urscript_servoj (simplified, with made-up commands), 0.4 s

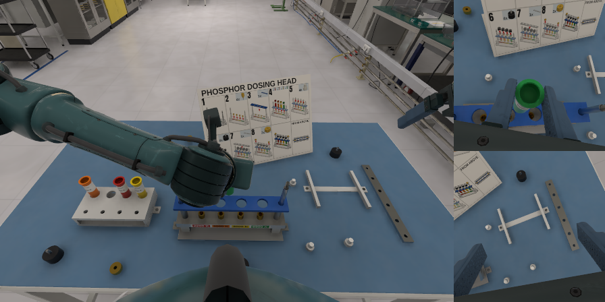R joints 40 81 -18 122 75 -91 -137, 433 -399 365, 49 -9 -87, -17 -99 0, 110. L joints 94 20 -104 128 40 -85 -78, 419 -4 262, 69 -17 -71, -23 -97 0, 31. Torso joints 481. Base. Head 0 45. Camera 111 0 612, 71 0 -70, 0 -100 0
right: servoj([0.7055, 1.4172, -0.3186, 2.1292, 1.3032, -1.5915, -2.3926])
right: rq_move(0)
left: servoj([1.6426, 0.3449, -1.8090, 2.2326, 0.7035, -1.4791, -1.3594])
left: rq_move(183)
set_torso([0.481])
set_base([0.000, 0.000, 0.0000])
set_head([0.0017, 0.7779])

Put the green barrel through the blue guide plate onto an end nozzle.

right: servoj([0.7064, 1.4164, -0.3183, 2.1296, 1.3037, -1.5921, -2.3925])
left: servoj([1.6003, 0.0847, -1.7848, 2.0609, 0.7183, -1.5208, -1.3357])
left: rq_move(255)
set_base([0.000, 0.000, -0.0004])
